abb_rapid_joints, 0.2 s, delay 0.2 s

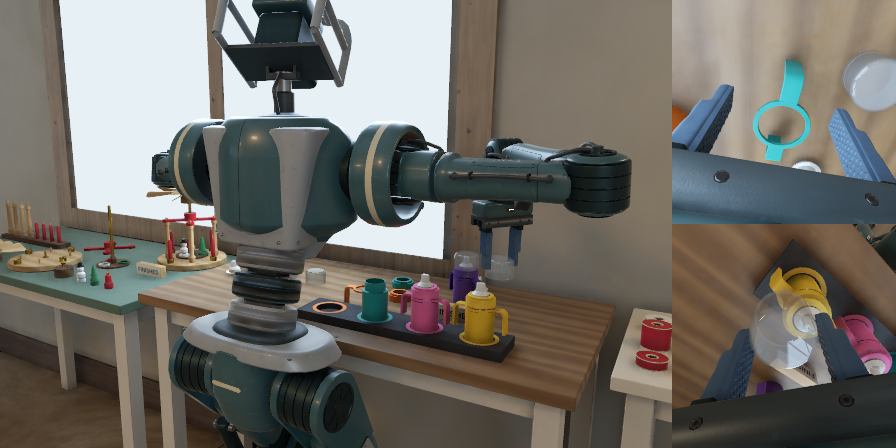R joints 80 97 -74 141 -85 92 -9, 264 -345 188, 1 0 -100, -80 60 -1, 52. L joints 72 64 -82 101 -100 83 -62, 449 333 83, 1 0 -100, -99 16 -1, 82. Torso joints 396. Base. Camera -850 -660 483, 83 52 -19, 53 -85 0
T_ROB_R: MoveAbsJ [79.9,96.9,-74.2,140.7,-85.0,92.4,-9.1], vmax, fine, tool0;
T_ROB_R: g_MoveTo 52.3;
T_ROB_L: MoveAbsJ [71.9,63.9,-81.6,101.4,-99.6,83.2,-61.8], vmax, fine, tool0;
T_ROB_L: g_MoveTo 82.2;
Set_torso [396.3];
Set_base [0.0,0.0,0.0];

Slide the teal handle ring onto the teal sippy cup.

T_ROB_R: MoveAbsJ [79.9,97.0,-74.2,140.6,-85.0,92.3,-9.3], vmax, fine, tool0;
T_ROB_R: g_MoveTo 47.0;
T_ROB_L: MoveAbsJ [72.0,63.8,-81.6,101.4,-99.6,83.2,-61.7], vmax, fine, tool0;
Set_base [0.0,34.7,0.0];
